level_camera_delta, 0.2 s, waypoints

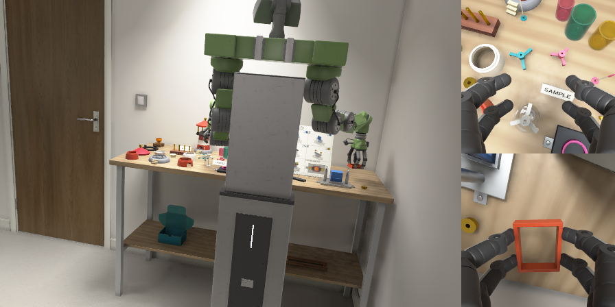R 733 449 1911, 1 100 1, -14 -1 99, 49, tips 18 -32 146, 18 33 146, -18 33 146, -18 -32 146. L -64 395 2027, -6 84 54, 100 3 6, 64, tips 18 40 147, 18 -40 146, -18 -40 146, -18 40 147. Base. Camera 544, 2 22 97, 100 -8 0

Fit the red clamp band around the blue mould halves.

R481475486500506501485t500526491i500461485m500461485r500538485 L500500500500500500501t500500500i500500500m500500500r500500500 B500500500
